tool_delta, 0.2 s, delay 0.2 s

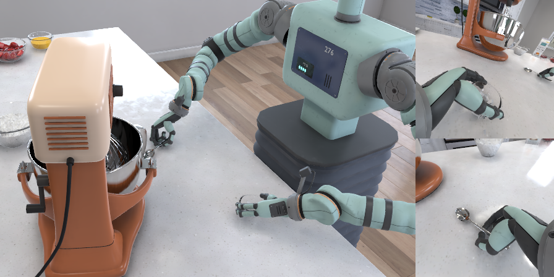R -84 779 1097, 8 76 -64, -89 34 29, 0, tips 15 29 91, 16 45 92, 6 38 55. L 165 752 841, -41 50 76, 86 -6 51, 62, tips 14 1 105, 17 -74 105, 4 -73 105. Camera 782, 4 56 83, 100 -7 0

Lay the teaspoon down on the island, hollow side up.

R501499500500500500511t499496499i499514498m500500507 L500500500500500500485t499496501i500502500m500502500
